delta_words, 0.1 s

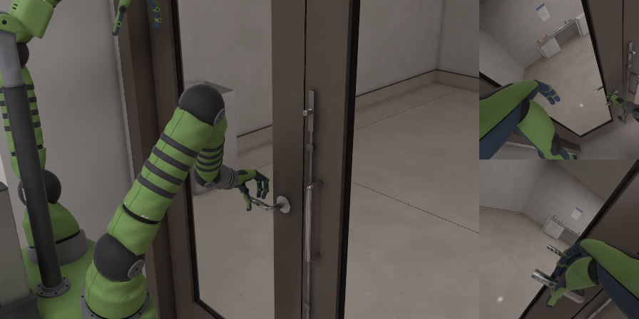R 20 863 1625, 31 91 26, 70 -41 59, 41, tips 15 11 147, 23 65 142, 6 70 144. L -310 317 1682, 0 100 0, -77 0 -64, 118, tips 15 27 141, 23 -110 144, 6 -110 144. Camera 1891, -1 40 91, 100 3 0

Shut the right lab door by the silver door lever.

R left 17 up 54 near 18 tipnear 1 tipleft 1 open 16t500491499i500514502m500508500 L right 0 tipaway 0
